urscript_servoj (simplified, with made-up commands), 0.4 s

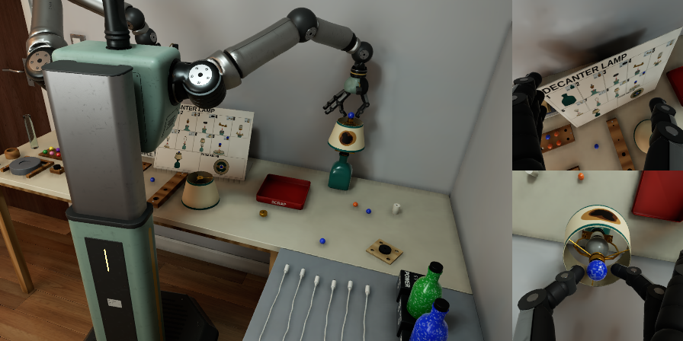R joints -44 135 -9 55 -48 59 0, 504 -706 330, 1 0 -100, -11 99 0, 32, tips 0 -26 145, 23 98 133, 0 24 146, -23 101 130. L joints 137 24 -118 127 -47 -3 -108, 514 2 384, 49 -30 -82, -52 -85 0, 126, tips 0 76 145, 23 -74 147, 0 -74 147, -23 -74 147. Torso joints 754. Base. Camera -942 -533 826, 87 12 -48, 16 -99 5
right: servoj([-0.7750, 2.3641, -0.1517, 0.9560, -0.8356, 1.0286, -0.0008])
right: rq_move(190)
right: set_thumb([0.000, -0.026, 0.145])
right: set_index([0.023, 0.098, 0.133])
right: set_middle([0.000, 0.024, 0.146])
right: set_ring([-0.023, 0.101, 0.130])
left: servoj([2.3917, 0.4215, -2.0605, 2.2100, -0.8155, -0.0560, -1.8925])
left: rq_move(0)
left: set_thumb([0.000, 0.076, 0.145])
left: set_index([0.023, -0.074, 0.147])
left: set_middle([0.000, -0.074, 0.147])
left: set_ring([-0.023, -0.074, 0.147])
set_torso([0.754])
set_base([0.000, 0.000, 0.0000])

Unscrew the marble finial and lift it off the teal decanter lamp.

right: servoj([-0.8724, 2.3325, 0.0348, 0.8164, -1.1099, 0.9837, 0.6318])
right: rq_move(213)
right: set_thumb([0.000, -0.020, 0.145])
right: set_index([0.023, 0.103, 0.129])
right: set_middle([0.000, 0.018, 0.146])
right: set_ring([-0.023, 0.103, 0.130])
